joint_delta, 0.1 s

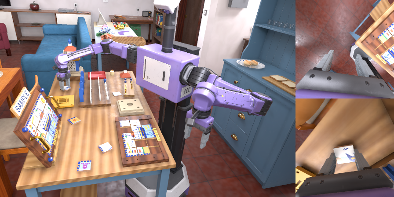R joints 96 96 68 76 -61 -89 -110, 362 -675 24, 0 0 -100, -90 -43 0, 55. L joints 123 104 73 128 -35 -136 -105, 340 420 192, -1 0 -100, -4 -100 0, 67. Torso joints 717. Base. Camera 979 725 733, -65 -59 -48, -70 71 6

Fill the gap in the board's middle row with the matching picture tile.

R536524558525516383555490 L500501500500500500499500 B500500500
